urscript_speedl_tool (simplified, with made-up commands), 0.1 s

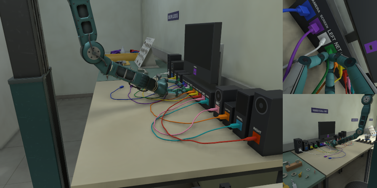R 207 313 1039, 98 17 13, 20 -52 -83, 1, tips 0 -13 154, 4 2 153, -7 4 154. Base. Camera 1210, -1 30 95, 100 3 0

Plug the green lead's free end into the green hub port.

speedl(in_tool([0.000, 0.000, 0.000, 0.00, 0.00, 0.00]), a=5)
rq_move(252)
set_thumb([0.000, -0.040, 0.020])
set_index([0.061, 0.030, 0.039])
set_middle([-0.050, 0.030, 0.040])
set_base([0.000, 0.000, 0.00])
